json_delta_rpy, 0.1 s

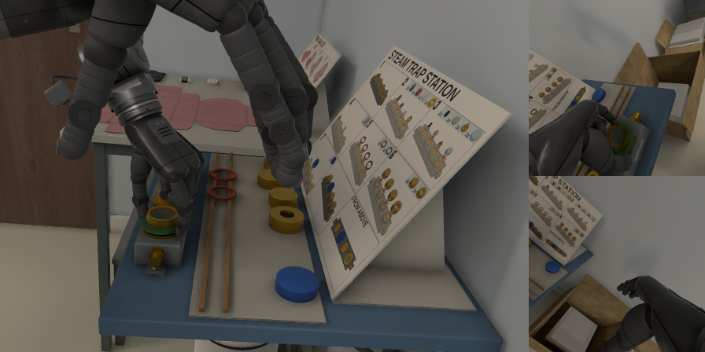R 473 -340 282, 0 0 -100, 100 0 0, 96, tips 15 -12 123, 21 106 124, 4 106 125, -13 107 122, -28 104 102. L 446 -23 49, 0 0 -100, -77 63 0, 33, tips 15 -13 125, 15 -80 125, 6 -44 67, -10 -42 59, -22 -40 54. Base. Camera 478 -603 386, 15 90 -41, 99 -12 11

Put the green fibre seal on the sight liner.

{"left": {"position": {"x": 0.8, "y": 0.1, "z": 2.1}, "grip": 0.36, "ring": {"ring_x": 0.1, "ring_y": -0.4, "ring_z": 1.3}}}
